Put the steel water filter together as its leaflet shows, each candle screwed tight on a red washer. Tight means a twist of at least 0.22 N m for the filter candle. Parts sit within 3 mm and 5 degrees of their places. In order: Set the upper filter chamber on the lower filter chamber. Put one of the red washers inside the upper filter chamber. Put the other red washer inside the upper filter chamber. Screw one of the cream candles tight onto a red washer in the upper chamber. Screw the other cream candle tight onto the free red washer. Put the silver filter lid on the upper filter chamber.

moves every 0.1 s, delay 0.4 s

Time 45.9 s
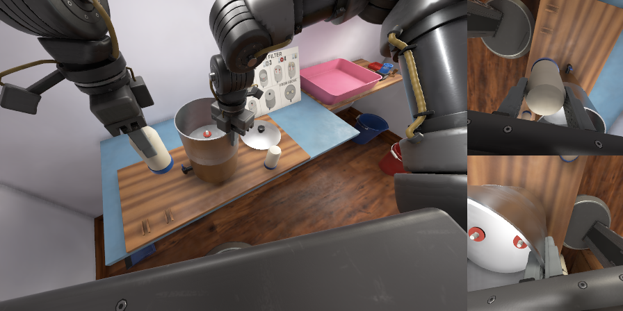C554 R503596331500600500579500438003e562505330 L462559305500600500446500584051e407477272

L506492554501484500500
L507499558501485500500
L512506558501486501500
L520512555501488501500
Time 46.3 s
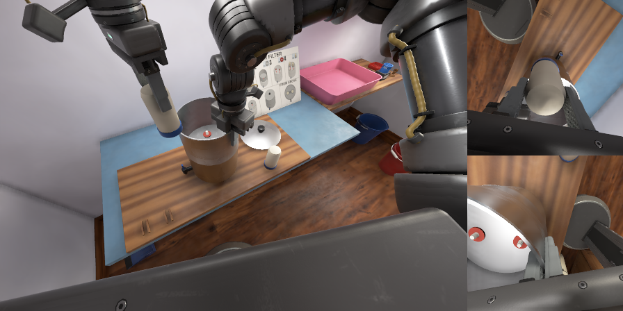C554 R503596331500600500579500438003e561505330 L467550324501600499428501569051e422476276

L525516546501491501500
L521518531501495500500
L513518517
L505512507500499500500
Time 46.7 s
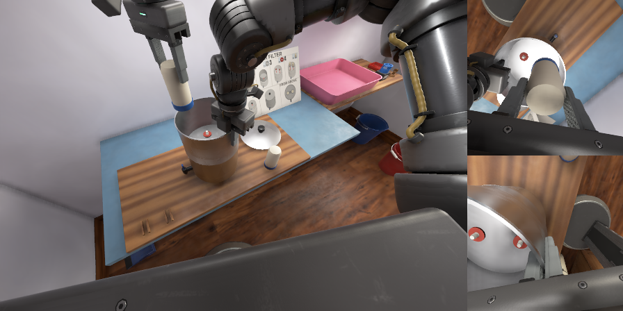C554 R503596331500600500579500438003e562505330 L472551347500600500416501554051e442483288

hold
hold
hold
hold
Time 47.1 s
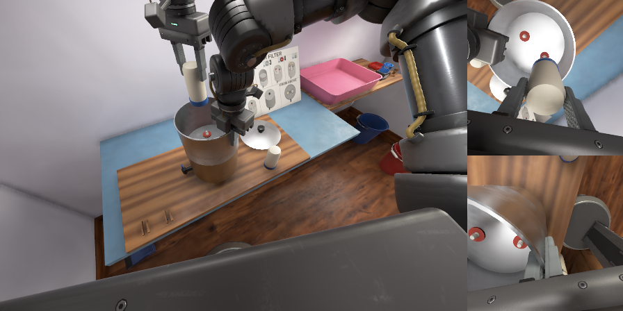C554 R503596331500600500579500438003e562505330 L478557356500600500413500550051e451490294

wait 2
L500508500
L500518500
L501531500e484510511
L501539500e482514514
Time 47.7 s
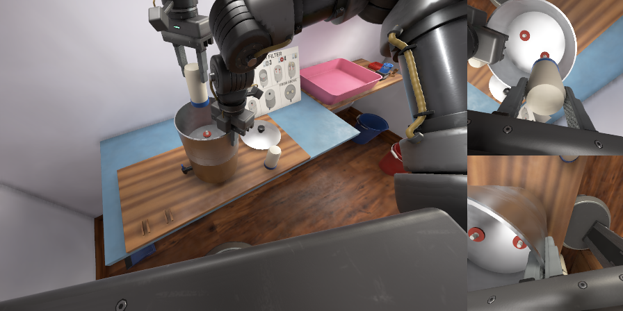C554 R503597331500600500579500438003e561505330 L478558356500600500413500549051e452490294

L502544500e483519516
L501544500e485521516
L500541499e488521514
L500535499e491519512
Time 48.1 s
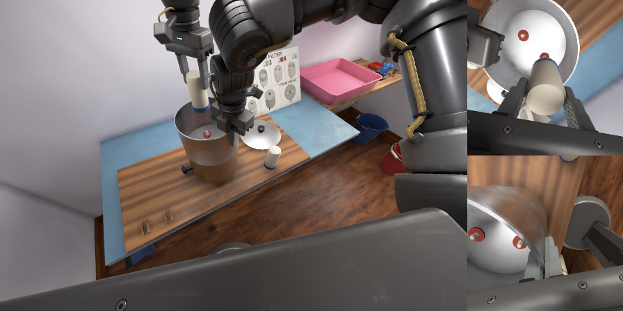C554 R503597331500600500579500438003e561505330 L478567356500600500413500549051e446495299

L501525499e494513508
L500516500
L500510500
L500508500
